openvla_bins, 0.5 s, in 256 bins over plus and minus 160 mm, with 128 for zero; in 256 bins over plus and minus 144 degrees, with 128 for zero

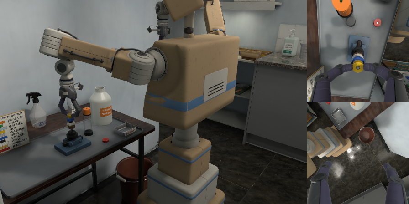R 48 -281 1439, -2 94 35, -21 -35 91, 126, tips 0 -74 146, 0 74 147. L -380 68 1164, -2 94 35, 87 19 -45, 20, tips 0 19 129, 0 -18 130. Base. Camera 645, 2 -94 -35

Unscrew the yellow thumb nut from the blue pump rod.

128 128 128 128 128 128 255 128 128 128 128 128 128 128 128 128 128 129 128 50 128 136 131 128 116 133 128 128 128
